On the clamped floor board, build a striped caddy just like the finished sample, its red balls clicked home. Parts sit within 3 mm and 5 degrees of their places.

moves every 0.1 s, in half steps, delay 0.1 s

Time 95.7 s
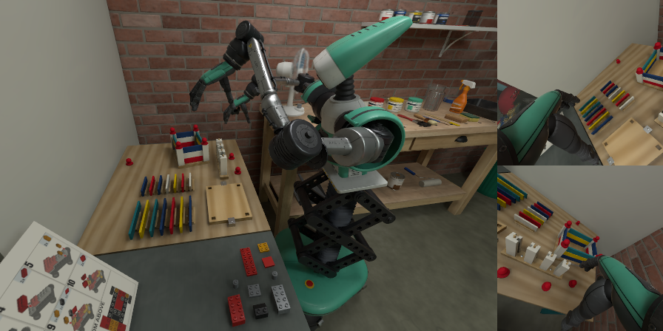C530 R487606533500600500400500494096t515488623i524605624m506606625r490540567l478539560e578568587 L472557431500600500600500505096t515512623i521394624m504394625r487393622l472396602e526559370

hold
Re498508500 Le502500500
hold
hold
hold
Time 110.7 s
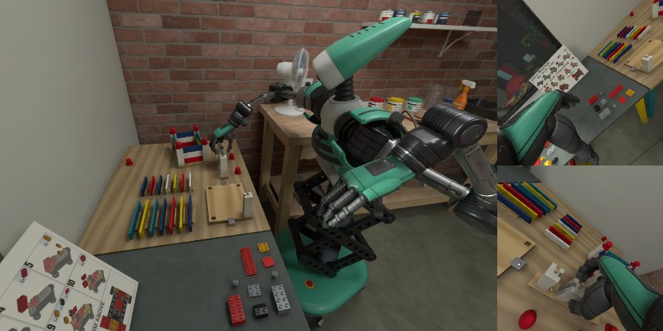C530 R470629495499600501402499479043t515517624i523576625m506576625r490541566l479540559e540579573 L551581337500600500600500506096t515512623i521394624m504394625r487393622l472396602e638586350

R500508500
Rt500504500i500495500m500495500
Rt500504500i500495500m500495500
Ri500495500
Rt500504500i500495500m500495500
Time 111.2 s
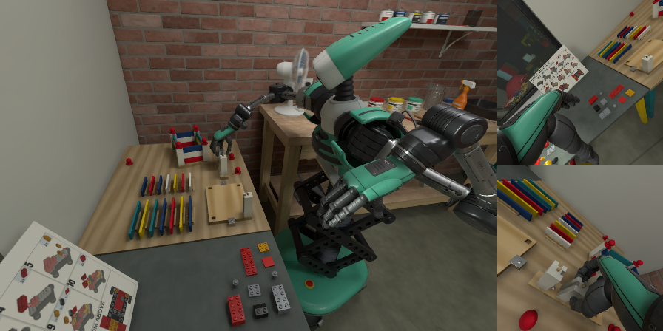C530 R470632495499600501402499479030t515523624i523568625m506569625r490541566l479540559e540580573 L551581337500600500600500506096t515512623i521394624m504394625r487393622l472396602e638586350

Rt500504500i500495500m500495500
Rt500499500i501500500m500498500
Rt501506499i500498499m500499499
Rt501512497i499496498m500497498r500500497l500500498
Rt502516496i499493498m500495498
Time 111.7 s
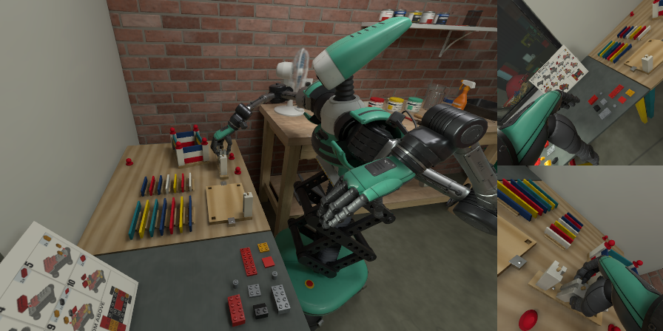C530 R470632495499600501402499479027t515524624i524566625m506567625r490541566l479540559e540580573 L551581337500600500600500506096t515512623i521394624m504394625r487393622l472396602e638586350

Rm500494498r500500497l501500497
R500494500t501514497i499492498m500493498r500500497
R500474500t501513497l501501498
R500446500r500500497l500500498
R500418500r500500497l500500498e498470500
